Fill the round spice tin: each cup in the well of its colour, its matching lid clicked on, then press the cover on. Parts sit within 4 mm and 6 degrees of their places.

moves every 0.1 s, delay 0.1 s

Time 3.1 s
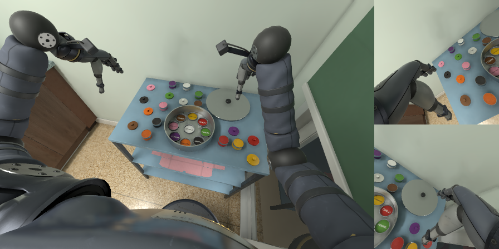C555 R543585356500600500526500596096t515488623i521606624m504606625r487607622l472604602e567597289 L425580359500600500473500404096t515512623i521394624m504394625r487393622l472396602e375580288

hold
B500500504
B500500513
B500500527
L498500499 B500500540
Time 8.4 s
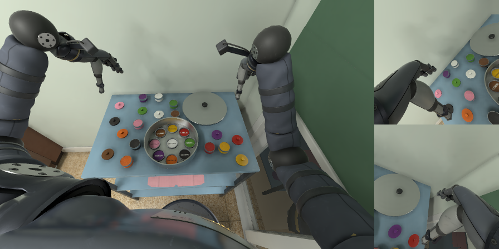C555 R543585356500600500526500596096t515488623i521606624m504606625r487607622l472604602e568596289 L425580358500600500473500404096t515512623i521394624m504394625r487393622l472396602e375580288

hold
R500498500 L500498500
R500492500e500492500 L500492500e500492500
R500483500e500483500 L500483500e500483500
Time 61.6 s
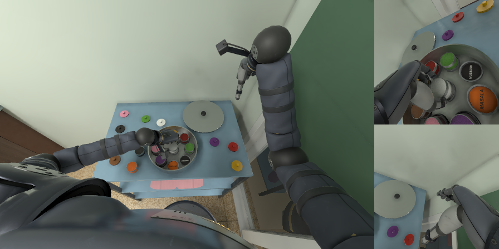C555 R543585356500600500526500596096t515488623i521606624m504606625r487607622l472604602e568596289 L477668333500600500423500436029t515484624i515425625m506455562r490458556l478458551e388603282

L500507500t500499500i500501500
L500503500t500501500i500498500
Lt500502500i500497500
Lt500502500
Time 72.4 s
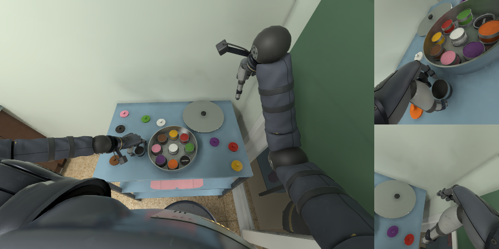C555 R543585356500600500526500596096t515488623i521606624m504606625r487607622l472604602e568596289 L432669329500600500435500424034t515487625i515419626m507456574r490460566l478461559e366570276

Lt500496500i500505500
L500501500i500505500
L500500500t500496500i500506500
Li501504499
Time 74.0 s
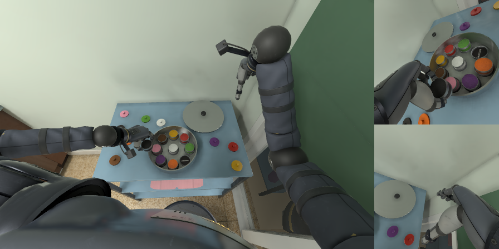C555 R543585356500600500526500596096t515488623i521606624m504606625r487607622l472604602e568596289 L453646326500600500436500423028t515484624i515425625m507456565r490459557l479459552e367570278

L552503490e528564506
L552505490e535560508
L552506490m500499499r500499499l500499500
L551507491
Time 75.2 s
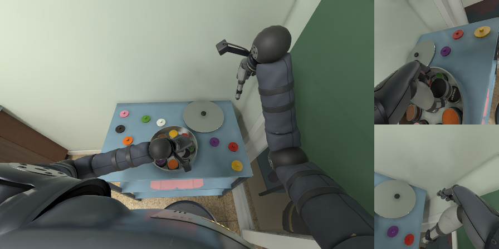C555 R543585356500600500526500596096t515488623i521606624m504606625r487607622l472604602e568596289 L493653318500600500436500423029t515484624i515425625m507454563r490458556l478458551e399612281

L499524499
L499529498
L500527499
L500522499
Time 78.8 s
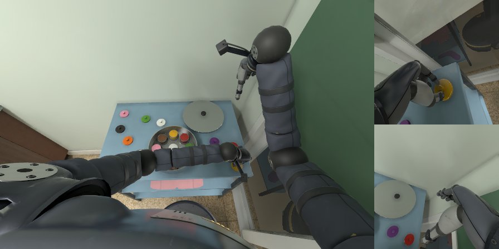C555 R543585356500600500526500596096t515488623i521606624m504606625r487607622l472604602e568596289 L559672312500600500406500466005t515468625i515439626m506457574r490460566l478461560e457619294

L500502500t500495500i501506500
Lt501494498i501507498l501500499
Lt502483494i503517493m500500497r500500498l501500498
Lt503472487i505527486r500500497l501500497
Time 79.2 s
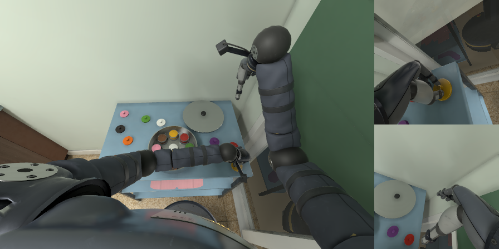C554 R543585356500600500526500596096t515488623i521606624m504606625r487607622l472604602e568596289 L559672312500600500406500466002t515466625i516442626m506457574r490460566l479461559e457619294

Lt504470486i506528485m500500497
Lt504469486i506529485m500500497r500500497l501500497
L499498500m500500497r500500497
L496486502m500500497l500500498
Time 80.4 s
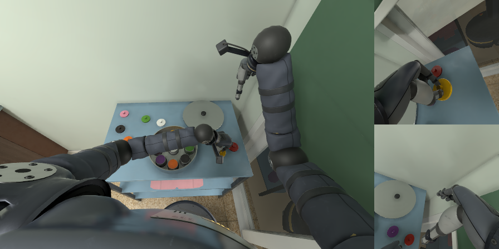C555 R543585356500600500526500596096t515488623i521606624m504606625r487607622l472604602e568596289 L531656326500600500406500466001t515465624i516443625m507456564r490459557l479459552e430614302

L454497524e458483507
L454497524r500499499l500499499
L454497524
L454498524
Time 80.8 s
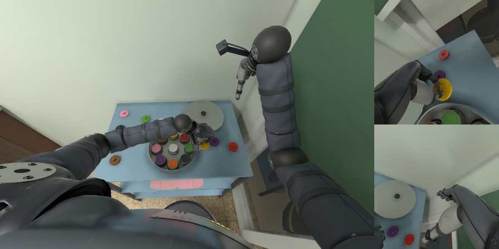C555 R543585356500600500526500596096t515488623i521606624m504606625r487607622l472604602e568596289 L512655336500600500406500466001t515465624i516443625m507455563r490458556l478458551e413606304

L454497524
L454498524
L454498524
L454499524
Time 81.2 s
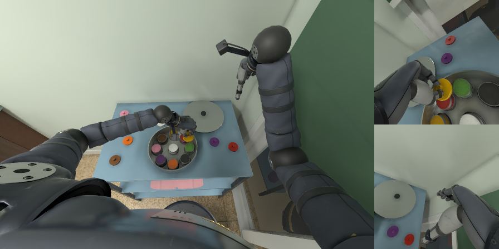C555 R543585356500600500526500596096t515488623i521606624m504606625r487607622l472604602e568596289 L492654346500600500406500466001t515465624i516443625m507455563r490458556l478458551e399598303

L456501523
L464504519
L475506513
L487505506
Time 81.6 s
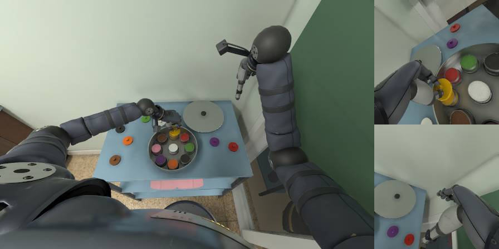C555 R543585356500600500526500596096t515488623i521606624m504606625r487607622l472604602e568596289 L477655354501600500406501465001t515465624i516443625m507455563r490458556l478458551e392592301

hold
hold
hold
hold
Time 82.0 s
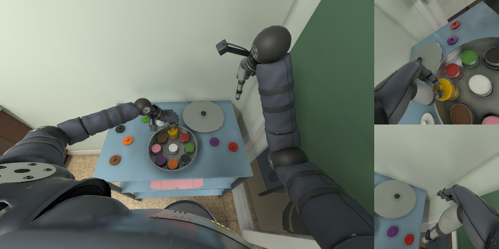C555 R543585356500600500526500596096t515488623i521606624m504606625r487607622l472604602e568596289 L475656355500600500406500465001t515465624i516443625m507455563r490458556l478458551e391592300

hold
L501500500
hold
hold
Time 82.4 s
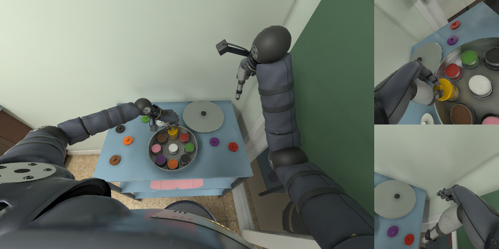C555 R543585356500600500526500596096t515488623i521606624m504606625r487607622l472604602e568596289 L475656355500600500406500465001t515465624i516443625m507455563r490458556l478458551e391592300

hold
L500508500
L501516500
L501519499
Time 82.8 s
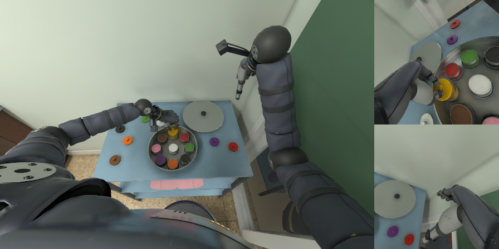C555 R543585356500600500526500596096t515488623i521606624m504606625r487607622l472604602e568596289 L476659355500600500406500465001t515465624i516443625m507455563r490458556l478458551e392593300

L500516500
L500514500
L500512500t504476491i504522491r500499500
L500513499t501491498i501507498r500499500
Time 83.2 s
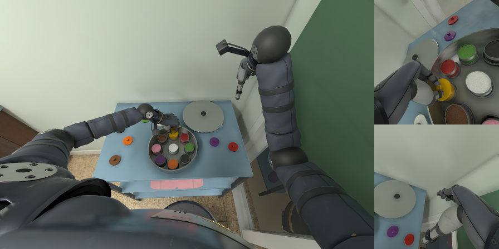C554 R543585357500600500526500596096t515488623i521606624m504606625r487607622l472604602e568596290 L476664356501600501406501465001t515465624i516443625m507455563r490458556l478458551e394596300

L499518499t500501500i500499500r500501500
L499518499499501501500t500502500i500497500r500501500
L500518499t500503500i499496500
R501502505 Lt500504500i499495500
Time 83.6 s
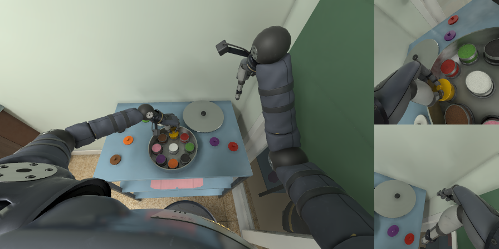C554 R543585357500600500526500596096t515488623i521606624m504606625r487607622l472604602e568596291 L476664357500600501406501466003t515467624i516442624m507455563r490458556l478458551e394596302

Lt499509501i498488501m500500502r500500503l500502503
Lt499510501i498486501m500501507r500501503l500501503
Lt499510502i498484502m500501505r500501507l501502506
L498510498t499511502i498484502l501501503
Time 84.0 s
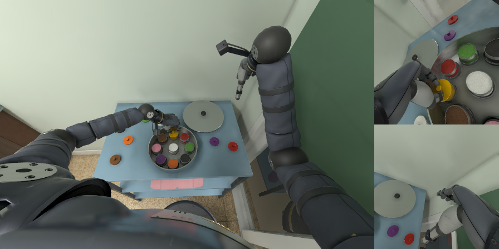C554 R543585357500600500526500596096t515488623i521606624m504606625r487607622l472604602e568596290 L476665357500600501406501466007t515469622i516438623m507456569r490459560l478459554e395596302

L497499498t499511503i498485503m500501504l501502504
R499501503 L495487501t500510502i499490502m500500506r500500504l500501504
L490477507t501497500i501503500m500500504r500500502l500500503
L480475513500498500500t501484497i502516497m500499499r500500499l500499499
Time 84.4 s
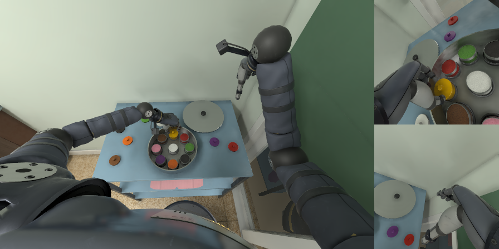C555 R543585356500600500526500596096t515488623i521606624m504606625r487607622l472604602e568596289 L474660356500600500406500466021t515478625i515427626m507457574r490459565l478461559e392593300

L467485521500495500500t500496500i500503500m500500501r500500501l501500500
L457495528500493500500t500498500i500503500
L454502532500492500500t500499500i500501500m500500502r500500501l500500501
L454505532500492500500t501487496i502513496m500500498r500500498l500499499
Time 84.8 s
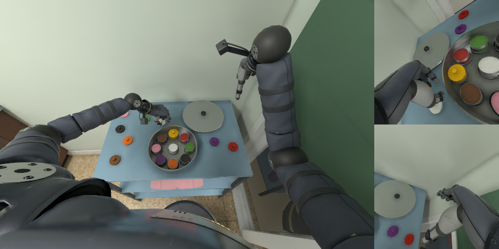C554 R543585356500600500526500596096t515488623i521606624m504606625r487607622l472604602e568596289 L458656367500600500409500458010t515470624i515434625m507457574r490459566l479461559e387588299

L454507531500492500500t501500500i500501500m499500500r500501500l500500501
L455509530500493500500t501493498i501507498m500500499r500500499l500500499
L456510530500493500500t499508502i498494502m500500502r500500501l500501501
L460512527500493500500t500498500i500501500m500499500e508502508
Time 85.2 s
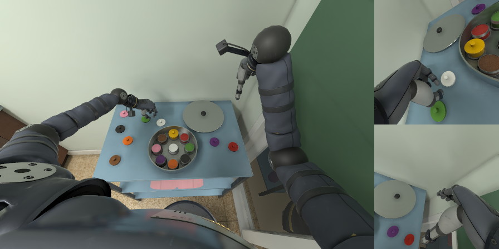C554 R543585356500600500526500596096t515488623i521606624m504606625r487607622l472604602e568596289 L438660380500600500415500448000t516464622i516441623m507457573r490460565l479461559e388589300

L469513522500494501500t499507502i499495502m500500501r500500501
L481511514501496501500
L492506505
hold
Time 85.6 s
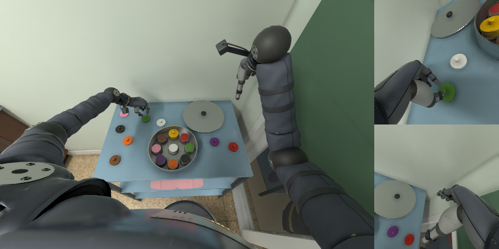C555 R543585356500600500526500596096t515488623i521606624m504606625r487607622l472604602e568596289 L429664386500600500418500443009t515470624i515436625m507457574r490460566l479461559e391590302

hold
L500500500
hold
hold
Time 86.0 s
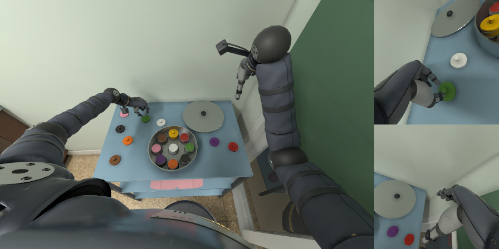C555 R543585356500600500526500596096t515488623i521606624m504606625r487607622l472604602e568596289 L429664386500600500418500443009t515471624i515436625m507457574r490460566l479461559e391590302

hold
L501507500
L501516501
L500519501
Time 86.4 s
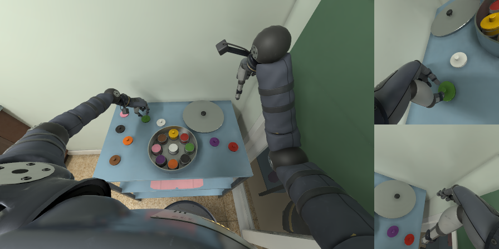C554 R543585356500600500526500596096t515488623i521606624m504606625r487607622l472604602e568596289 L429667387500600500418500443009t515471624i515436625m507457574r490460566l479461559e393592303

L500517501t500495500i500504500
L500511500
L500506499t500495500i500505500
Lt500495500i500505500
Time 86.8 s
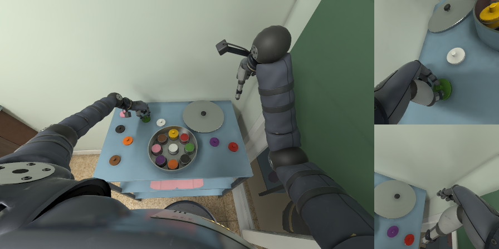C555 R543585356500600500526500596096t515488623i521606624m504606625r487607622l472604602e568596289 L429672387500600500418500443004t515467625i515439626m507457574r490460566l479461560e396594303

L500501499t501495499i501505499
Lt502484494i503516494m500500497r500500498l500499498
Lt503473488i505526487r500500497l501500497
Lt504470486i506528485m500500497l501499497
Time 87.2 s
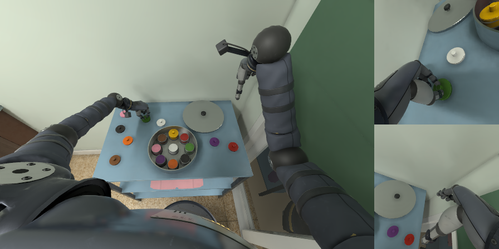C555 R543585356500600500526500596096t515488623i521606624m504606625r487607622l472604602e568596289 L429672387500600501418500443001t515465624i516442625m507457572r490460564l479461558e396594303

Lt503470486i505528486m500500497r500500497l501499497
L501498499m500500497r500500497
L504486497t503473488i505525488m500500497l500500498
L509473493t502482493i503518493m500500497r500500497l500500498
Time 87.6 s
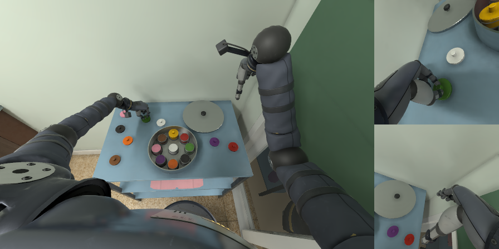C555 R543585356500600500526500596096t515488623i521606624m504606625r487607622l472604602e568596289 L430670386500600500418500443000t515464624i516442625m507456569r490460561l479460555e394593303

L520467485500498500500t502487496i502513495m500500497l500500498
L532469475500497500500m500500497r500499497l500499498
L540476469500497500500t502485495i502515495m500500497l500499498
L542483467499497499500t503481493i503518493m500500497e488489494
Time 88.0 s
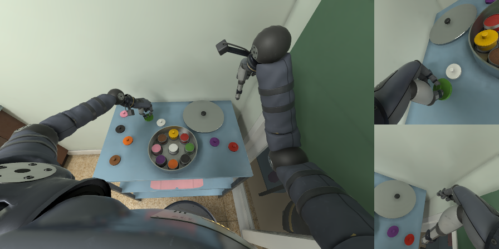C554 R543585356500600500526500596096t515488623i521606624m504606625r487607622l472604602e568596289 L441658377499600501420500440001t515465624i516442625m507456565r490459558l479459552e385587298

L544489467499497499500t503478492i504521492m500499498r499499499l500499499
L544492467500497499500t503475490i504523489l500499499
L545494466500497499500t504473488i504526487m500499499r499499499
L544494466500496500500t506471487i501529485r500499499
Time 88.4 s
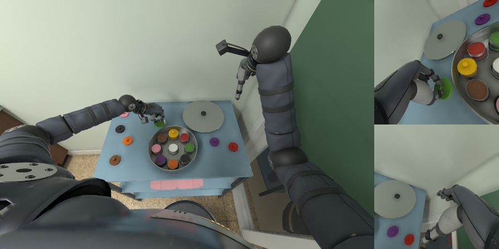C555 R543585356500600500526500596096t515488623i521606624m504606625r487607622l472604602e568596289 L460654363500600500422500437000t511463624i520443625m507455563r490458557l478458551e384587296

L544494466499496500500t510471487i502528485r500498499
L544494467499497500500i505528486
L544495467500497500500t511470486i506527486
L544496466500497500500
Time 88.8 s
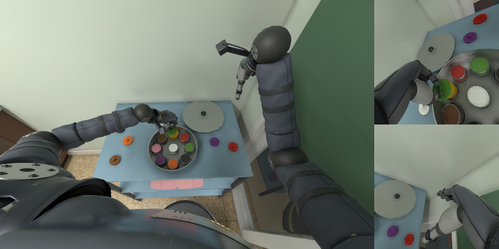C555 R543585356500600500526500596096t515488623i521606624m504606625r487607622l472604602e568596289 L479652349500600500426500433001t514465624i516443625m507455563r490457556l478458551e390595296

L544499466500497500500
L542502468500497500500t504473488i505524489
L533509475500497500500t501476490i504522490
L522513483500498500500t499485495i502514495r500500499
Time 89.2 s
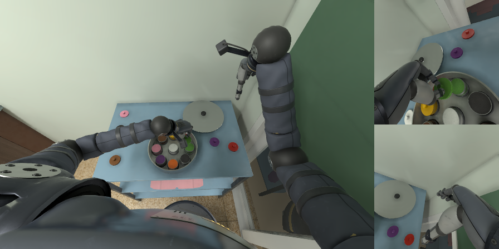C554 R543585356500600500526500596096t515488623i521606624m504606625r487607622l472604602e567596289 L496653336500600500429500430001t519464624i516442625m507455563r490457556l478458551e401607295

L510510492t499487496i502513496
L503504497
Li502514495
R500500500
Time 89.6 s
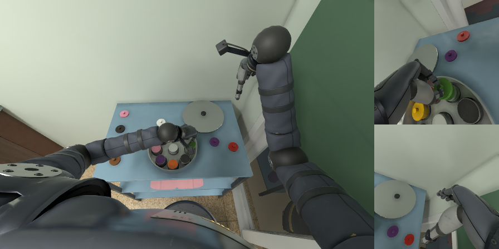C555 R543585356500600500526500596096t515488623i521606624m504606625r487607622l472604602e568596289 L499656334500600500429500429002t517465624i516441626m507455562r490457555l478458551e404609293

hold
hold
L499500501
hold
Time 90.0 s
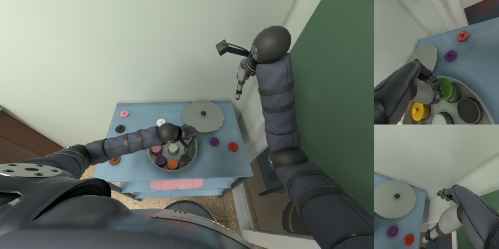C555 R543585356500600500526500596096t515488623i521606624m504606625r487607622l472604602e568596289 L499656334500600500429500430002t517465625i516441626m507455562r490457555l478458551e404609294

hold
hold
L500508500502500502500t499486495
L499515500503500503500
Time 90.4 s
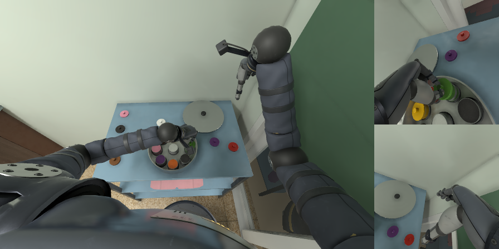C555 R543585356500600500526500596096t515488623i521606624m504606625r487607622l472604602e568596289 L498657334499600501429500429002t517465624i516441626m507455562r490457555l478458551e404609293

L500518499
L500516499
L500514499
L500512500t501490497i502511497r500500501
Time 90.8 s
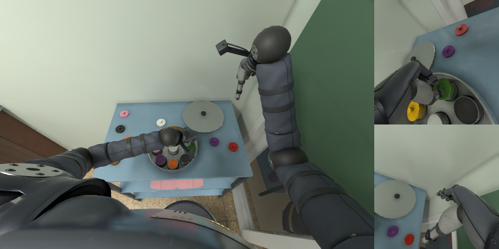C555 R543585356500600500526500596096t515488623i521606624m504606625r487607622l472604602e568596289 L498664334497600502429500430002t515465624i516441625m507455562r490457555l478458551e405611291

L500512500t500496499i500504499r499500500e501501500
L499516499t501500500i500498500r500500499
L499516499t500501500i499496500r500500499
Lt500503500i499495500
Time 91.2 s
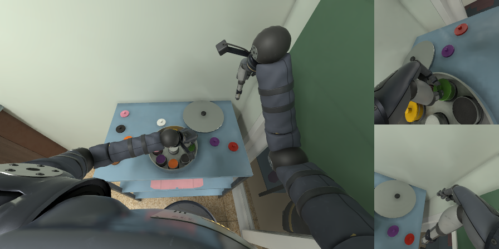C554 R543585357500600500526500596096t515488623i521606624m504606625r487607622l472604602e568596290 L499664335498600503429501430003t515466624i516441625m507455563r490457555l478458551e406611293

Lt501505500i499494500
Lt501509501i499489501m500501505r500503503l500502504
Lt501510501i499487501m500501504r500502506l500501503
Lt501511502i499486502m499501508r500501504l501502506
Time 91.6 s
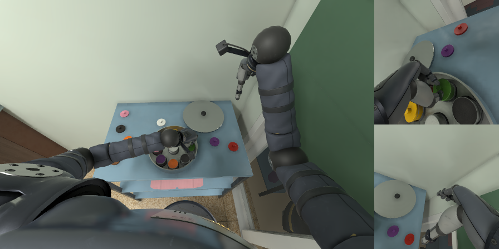C554 R543585357500600500526500596096t515488623i521606624m504606625r487607622l472604602e568596290 L499665335498600503429501430005t514468623i516439624m507456566r490459558l478460553e406611293

L498509500t501512502i498486502m499500505r500500506
L497498499t501513503i498486503m500500503l500500503
L500486500500499501500t501514503i498486503m500500502r500501505l500500502
L506476503t501505501i500493501m500500504l500501503
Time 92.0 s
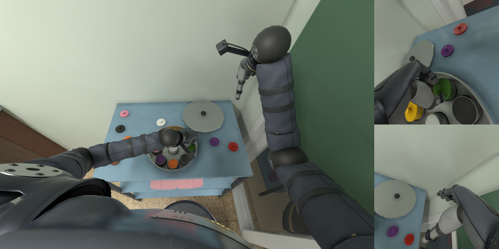C555 R543585356500600500526500596096t515488623i521606624m504606625r487607622l472604602e568596289 L498662334497600502429499429024t515480625i514425626m506456571r490460564l478460557e405611292

L518475506t500490498i501509498m500500503r500500501l501501501
L532483510500500499500t500494499i501508499m500500502r500500501l501500501
L544491514499500499500t499493500i500507500m500500501
L549499517499500499500i500504500
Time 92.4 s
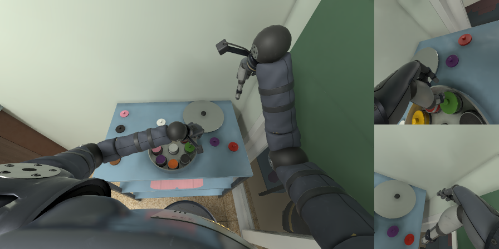C554 R543585357500600500526500596096t515488623i521606624m504606625r487607622l472604602e568596290 L511655338498600502430500429015t515474624i515431625m506457574r490460566l479461559e417613298

L550506517499500499500t500497500i500504500
L548512516499500499500t501494498i501508498m500500499r500500499e546501512
L540515513499500498500t500499500i500502500m499500500r500499500
L527518509t500494499i500505499m500500499r500500499
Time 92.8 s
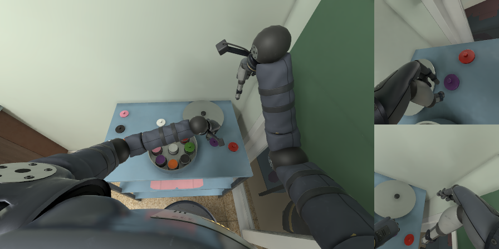C555 R543585356500600500526500596096t515488623i521606624m504606625r487607622l472604602e567596289 L530659345499600500430499429007t515469624i516438625m506457574r490460566l479461559e436614303

L514517504t501489497i501510497m500500497r500500497l500500498
L505509502t500502500i500498500m500500501r500500501l500500501
Li499495501r500500501l500500501
Lt499508502
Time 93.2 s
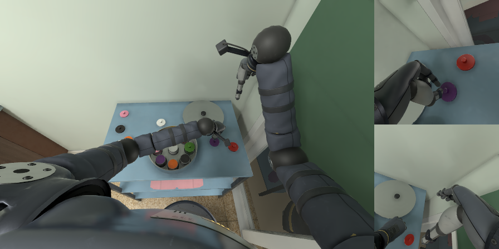C555 R543585356500600500526500596096t515488623i521606624m504606625r487607622l472604602e568596289 L534664346500600500430500429005t515467623i516439624m506457574r490460566l479461560e441614303

hold
Le501504495
Le506511485
Le511516476
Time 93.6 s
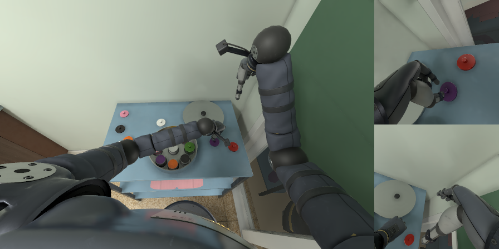C555 R543585356500600500526500596096t515488623i521606624m504606625r487607622l472604602e568596289 L534663346500600500430500429009t515471624i515436625m506457575r490460566l479461560e441616300

Le514517472
Le516516471
Le518514471
Le520511471
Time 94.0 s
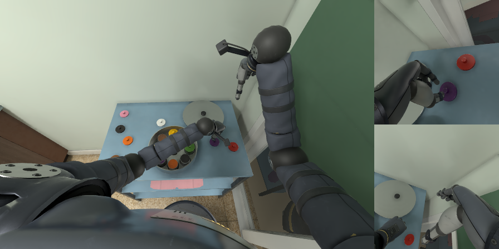C555 R543585356500600500526500596096t515488623i521606624m504606625r487607622l472604602e568596289 L534663346500600500430500429009t515471624i515436625m506457575r490460566l479461560e448623288

Le518508477
hold
hold
hold
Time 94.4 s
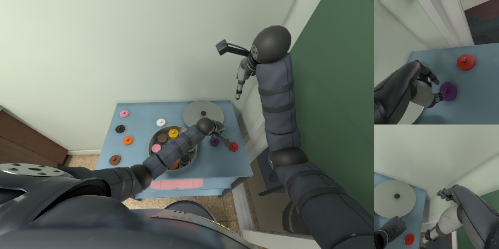C554 R543585357500600500526500596096t515488623i521606624m504606625r487607622l472604602e567596289 L534663346500600500430500429009t515471624i515436625m506457575r490460566l479461560e453625283

hold
L500508500e496499503
L500516500e492498508
L500519500e490497510
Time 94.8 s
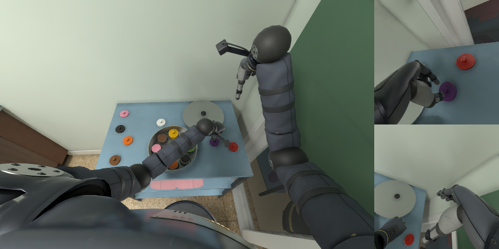C554 R543585357500600500526500596096t515488623i521606624m504606625r487607622l472604602e567596289 L534667347500600500430500429009t515471624i515436625m506457575r490460566l479461560e451625284

L500516500t500495500i500503500e492497510
L499512500e495498506
L500506500t500495500i500504500
Lt500495500i500504500
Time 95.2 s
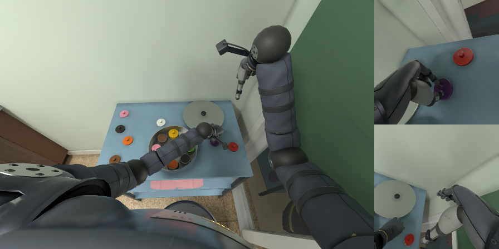C555 R543585356500600500526500596096t515488623i521606624m504606625r487607622l472604602e568596289 L534672346500600500430500429004t515466624i515439625m506457575r490460566l479461560e449624286

Lt500498500i500502500
Lt501491497i501509497m500500498r500500499l500500499
Lt502481492i503518492m500500497r500500497l500500497
Lt503474488i505525488m500500497
